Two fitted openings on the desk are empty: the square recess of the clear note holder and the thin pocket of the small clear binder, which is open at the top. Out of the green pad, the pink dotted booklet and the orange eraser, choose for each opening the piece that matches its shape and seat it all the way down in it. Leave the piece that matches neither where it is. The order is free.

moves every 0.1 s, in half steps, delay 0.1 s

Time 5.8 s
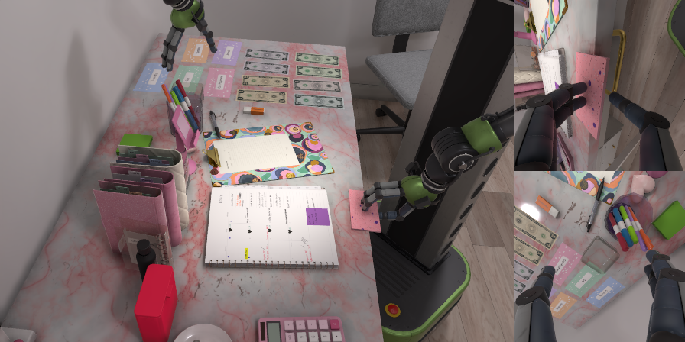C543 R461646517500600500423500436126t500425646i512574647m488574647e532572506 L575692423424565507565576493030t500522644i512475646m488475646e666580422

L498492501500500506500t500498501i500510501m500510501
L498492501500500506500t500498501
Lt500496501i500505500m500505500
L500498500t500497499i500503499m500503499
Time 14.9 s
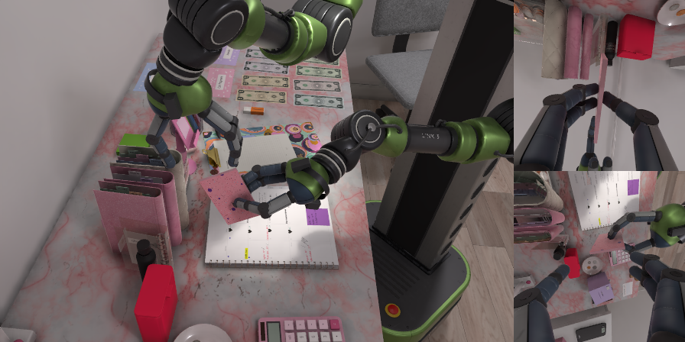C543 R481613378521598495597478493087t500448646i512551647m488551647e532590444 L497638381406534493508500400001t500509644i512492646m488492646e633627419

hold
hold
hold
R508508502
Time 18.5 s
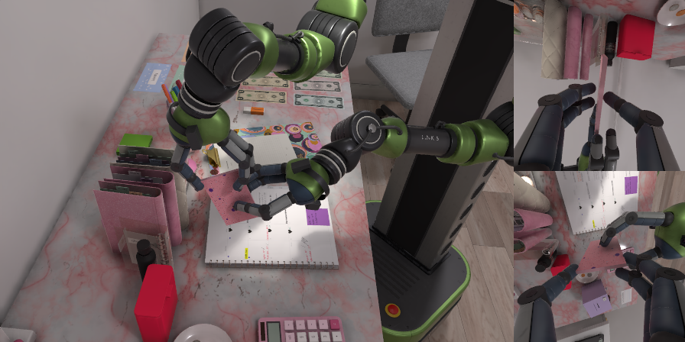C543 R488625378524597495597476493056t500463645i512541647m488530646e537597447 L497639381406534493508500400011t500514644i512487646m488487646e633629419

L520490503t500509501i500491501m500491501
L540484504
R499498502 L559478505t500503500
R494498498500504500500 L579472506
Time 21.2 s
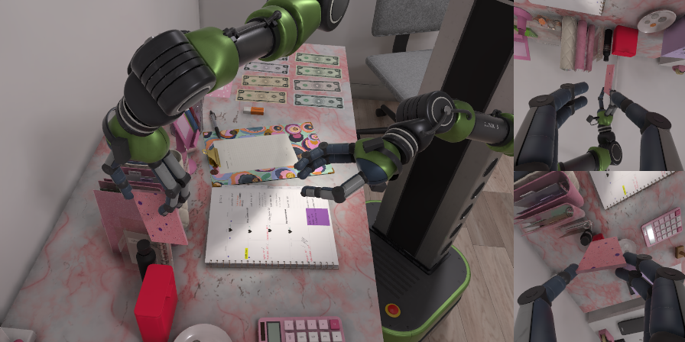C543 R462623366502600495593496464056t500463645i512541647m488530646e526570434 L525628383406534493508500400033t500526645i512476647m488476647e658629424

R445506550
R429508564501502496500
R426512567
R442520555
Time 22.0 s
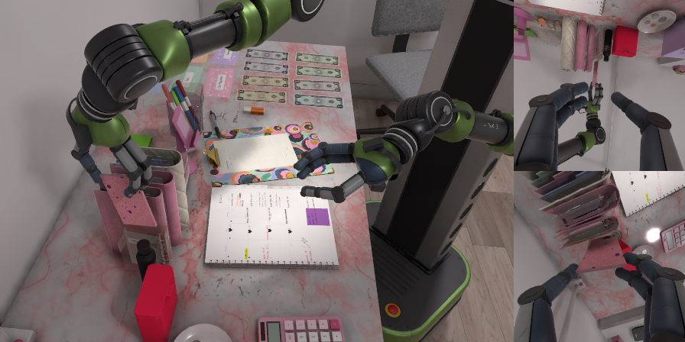C543 R446629380505600496593494463056t500463645i512541647m488530646e517568440 L525628383406534493508500400033t500526645i512476647m488476647e658629424

R505522514
hold
R502504507
hold
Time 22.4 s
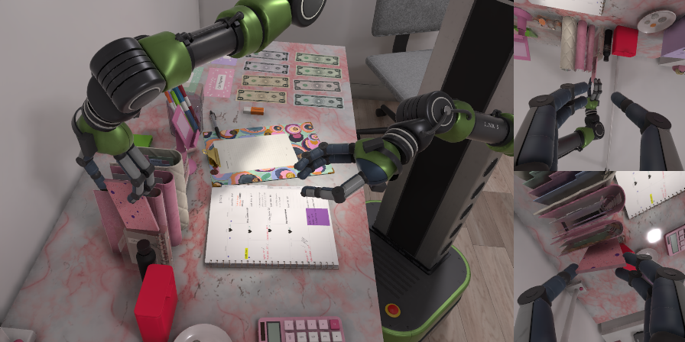C543 R446634381505600496593494463056t500463645i512541647m488530646e518572442 L525628383406534493508500400033t500526645i512476647m488476647e658629424

hold
hold
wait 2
R503502503
R503506503
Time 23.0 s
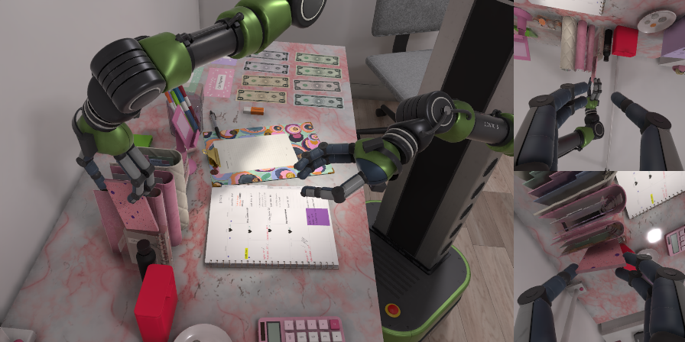C543 R446634382505600496593494463056t500463645i512541647m488530646e518572442 L525628383406534493508500400033t500526645i512476647m488476647e658629424

R501508502
R499506502
R497502503
R497502505
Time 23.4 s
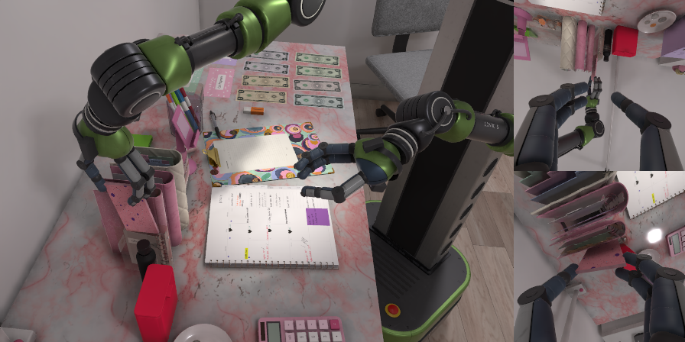C543 R446636381505600496593494464056t500463645i512541647m488530646e518571441 L525628383406534493508500400033t500525645i512476647m488476647e658629424

R501500504501500504500
R508502502502500509500
R516502500503500513500
R521500497504500518500
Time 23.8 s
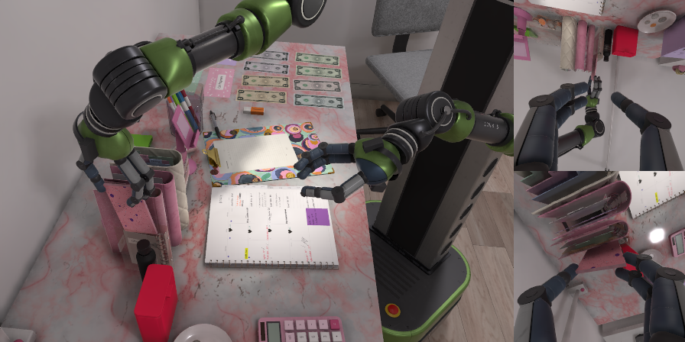C543 R445636382503600496593496463056t500463645i512541646m488530646e518572442 L525628383406534493508500400033t500526645i512476647m488476647e658629424

R525502498504500518500
R523502498504500518500
R518506501503500513500
R513508499504500509500
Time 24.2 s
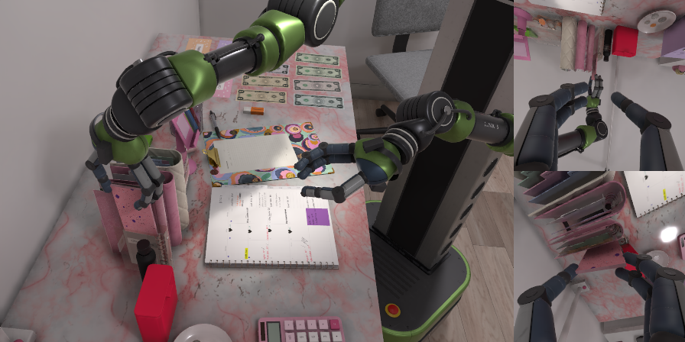C543 R449637381492600499593507463056t500463645i512541646m488530646e524581443 L525628383406534493508500400033t500525645i512476647m488476647e658629424

R506506502
hold
hold
hold
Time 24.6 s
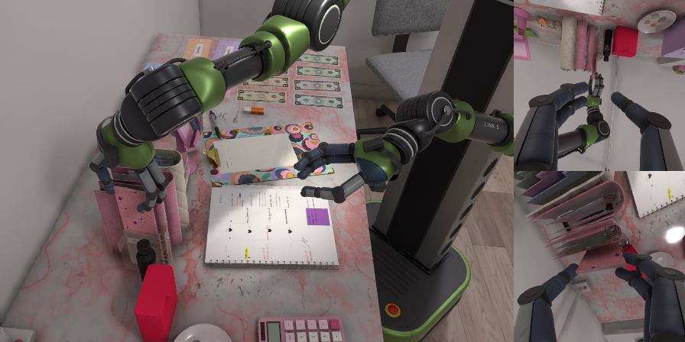C543 R449638381489599500593510464056t500463645i512541646m488530646e526583443 L525628383406534493508500400033t500526645i512476647m488476647e658629424

R503506503
R501514502
R501526502
R502530501
R502536501
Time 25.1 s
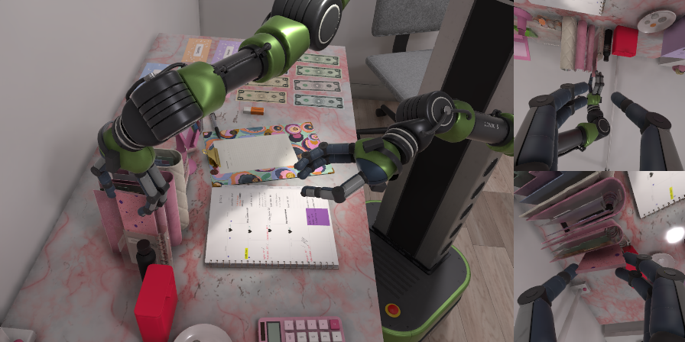C543 R449641381489599500593510464056t500463645i512541646m488530646e526583442 L525628383406534493508500400033t500526645i512476647m488476647e658629424

R502540501
R502542501
R503540503
R503534503
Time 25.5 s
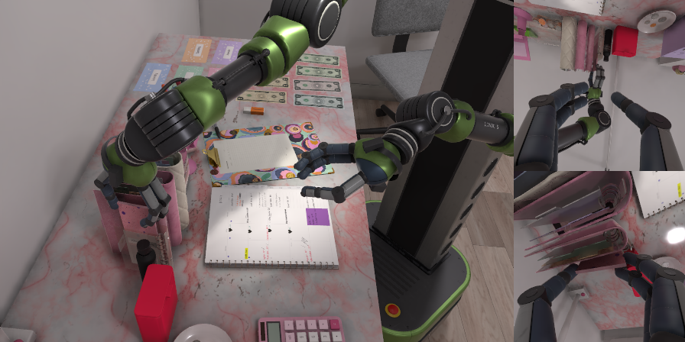C543 R449647381489599500593510464056t500463645i512541646m488530646e525581442 L525628383406534493508500400033t500526645i512476647m488476647e658629424

R503528503
hold
Rt500505500i500490499
R503498503t500502500i500497500
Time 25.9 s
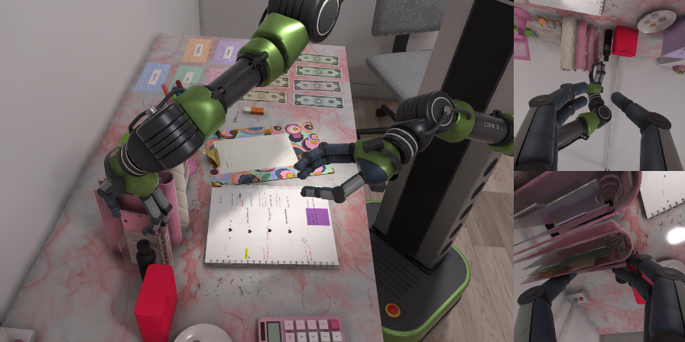C543 R449653380489599500593510464056t500463645i512541646m488530646e524578440 L525628383406534493508500400033t500526645i512476647m488476647e658629424

Rt500499500i500501500m500501500
Rt500498500i500502500m500502500
Rt500497500i500503500m500504500
Rt500496500i500504500m500505500
Rt500494500i500506500m500512501
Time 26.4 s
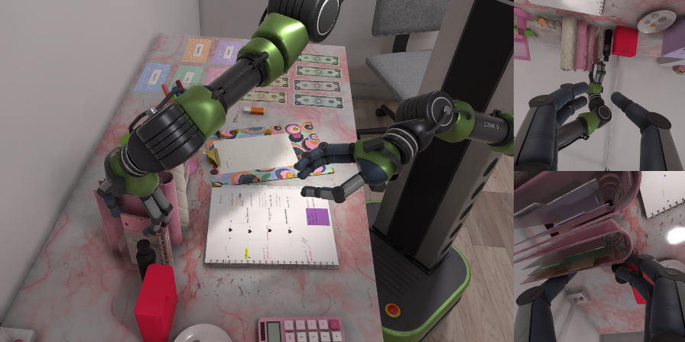C543 R450653380489599500593510464060t500460645i512543647m488532645e524578440 L525628383406534493508500400033t500526645i512476647m488476647e658629424

Ri500503500m500511501
Ri500499500m500509501
Ri500498500
hold
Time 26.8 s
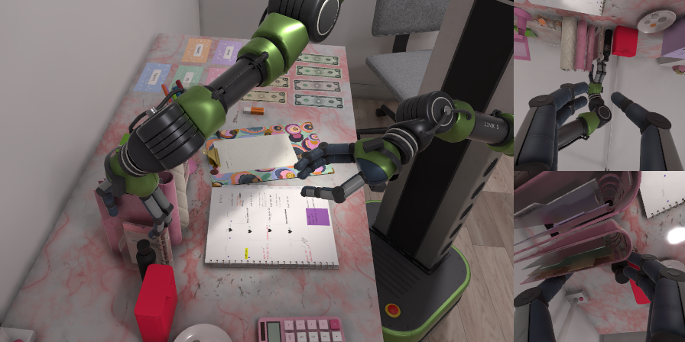C543 R450653380489599500593510464073t500455645i512546647m488543647e524578440 L525628383406534493508500400033t500526645i512476647m488476647e658629424

hold
R503486503
R504472501
R506446500498500499500
R508426500496502501500t500496500i500503500m500504500
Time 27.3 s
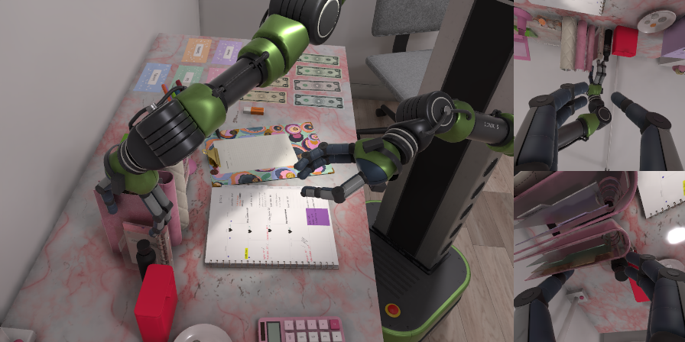C543 R450651380489599500593510464073t500454645i512545647m488544647e525579441 L525628383406534493508500400033t500526645i512476647m488476647e658629424

R505416514486512498500t500490500i500509500m500510500
R499418529475524500500
R491430551459540497500
R485442566447552496500
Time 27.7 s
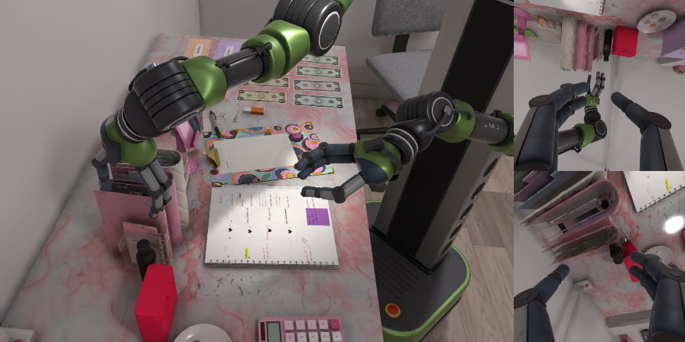C543 R450637382489599491589506455090t500446645i512553647m488553647e527587445 L525628383406534493508500400033t500526645i512476647m488476647e658629424

R480452577439562494500
R479458579438566494500
R479464579438568494500
R480470577438570492500
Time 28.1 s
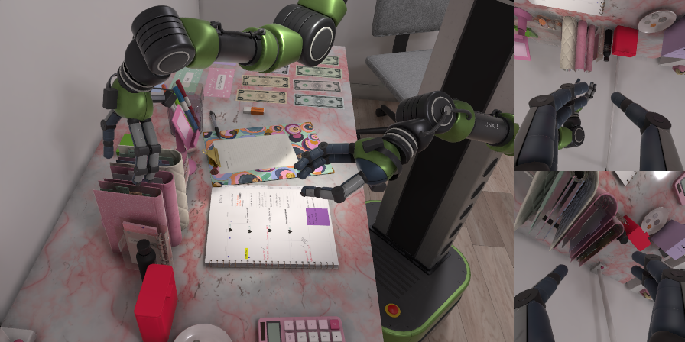C543 R447629392484593466571487431092t500445645i512554647m488554647e527600458 L525628383406534493508500400033t500526645i512476647m488476647e658629424

R480476575440570492500
R480482575442572491500
R482486574444572491500
R481490573445572490500
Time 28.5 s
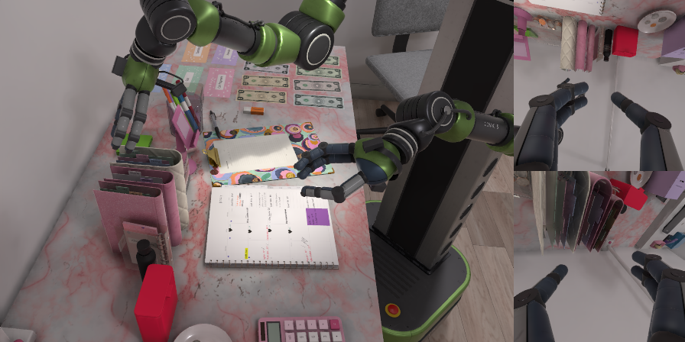C543 R442624406466575443533452418092t500445645i512554647m488554647e529609470 L525628383406534493508500400033t500526645i512476647m488476647e658629424

R483494572445572490500
R481498572445574488500
R484502570446574486500
R482506570448576486500
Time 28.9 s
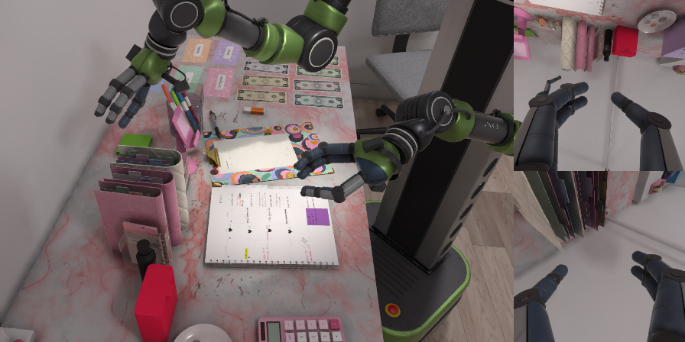C543 R438623418445558441495426432092t500445645i512554647m488554647e534615479 L525628383406534493508500400033t500526645i512476647m488476647e658629424

R482510570448576484500
R482514568449576482500
R480518567449574480500
R480522567449574480500
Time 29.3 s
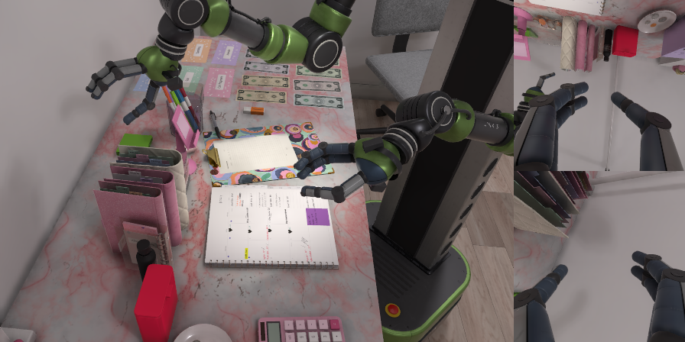C543 R434625430426548454464413467092t500445645i512554647m488554647e538619486 L525628383406534493508500400033t500526645i512476647m488476647e658629424

R480526567450574478500
R480530567450576477500
R480534567451574475500
R478538569451574475500
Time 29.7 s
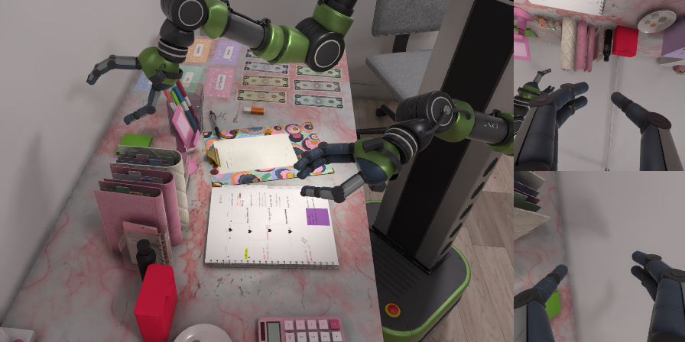C543 R430629441417548472449414508092t500445645i512554647m488554647e540621490 L525628383406534493508500400033t500526645i512476647m488476647e658629424

R478542569451572473500
R478546569450572470500
R478548569450572468500
R478554569449572468500
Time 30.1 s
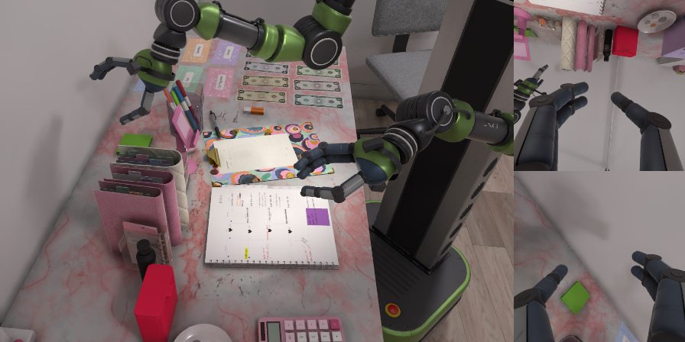C543 R426638454419558496451436558092t500445645i512554647m488554647e540622493 L525628383406534493508500400033t500526645i512476647m488476647e658629424

R477560571449570466500
R477566571449568466500
R475570572450566464500
R478578569450562464500
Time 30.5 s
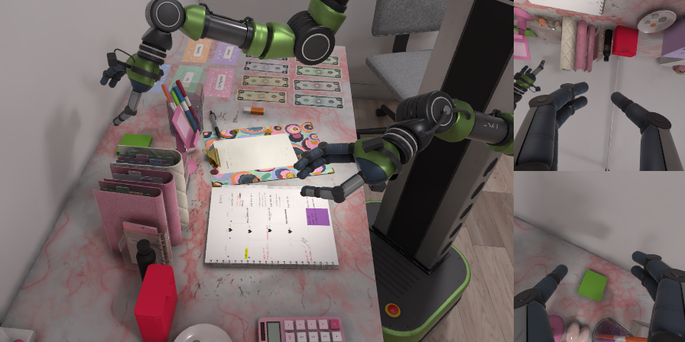C543 R422649466434575507472467590092t500445645i512554647m488554647e536620497 L525628383406534493508500400033t500526645i512476647m488476647e658629424

R481588555458550470500
R487596540470536480500
R494588521484520490500
R499570510
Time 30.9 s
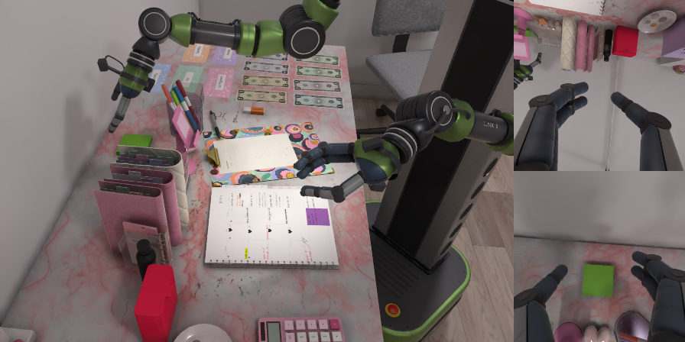C543 R419663475449586505495490599092t500445645i512554647m488554647e532619501 L525628383406534493508500400033t500526645i512476647m488476647e658629424

R504542501
hold
hold
hold
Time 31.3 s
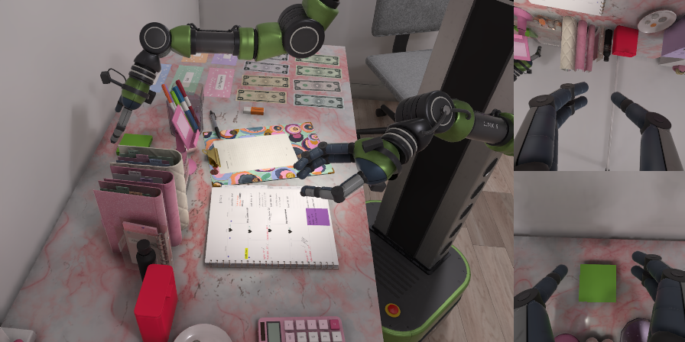C543 R418672476451587505498493600092t500445645i512554647m488554647e531618501 L525628383406534493508500400033t500526645i512476647m488476647e658629424

hold
hold
hold
R501496498
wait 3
R502508499t500501500
R502522499t500505500i500497500m500497500
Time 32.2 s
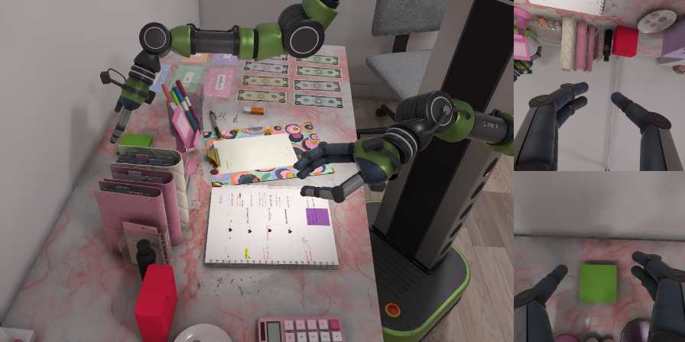C543 R418672476451587505498493600092t500445645i512554647m488554647e531618501 L525628383406534493508500400033t500526645i512476647m488476647e658629424

R501542496t500503500
R501554496t500503500
R501556496t500499500i500499500m500499500
R502550499
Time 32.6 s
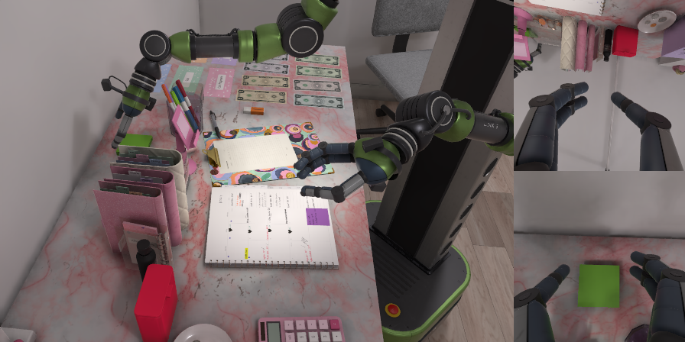C543 R418678475451587505498493600087t500448645i512552647m488552647e530618501 L525628383406534493508500400033t500526645i512476647m488476647e658629424

R502538501t500499500
R502526501
R502514501
hold
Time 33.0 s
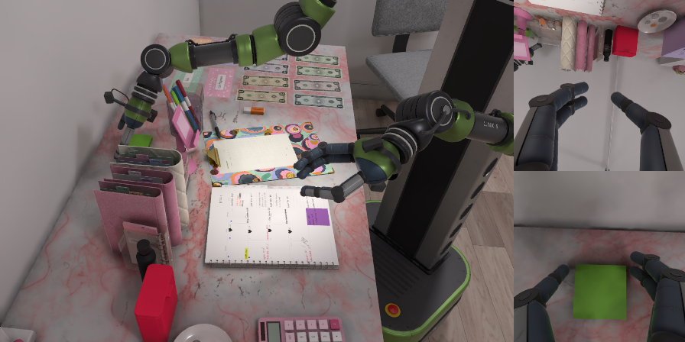C543 R418686475451587505498493600087t500447645i512552647m488552647e529617500 L525628383406534493508500400033t500526645i512476647m488476647e658629424

hold
Rt500505500i500496500m500496500
Rt500512500i500488500m500488500
Rt500504500i500498500m500498500
Rt500506500i500496500m500497500
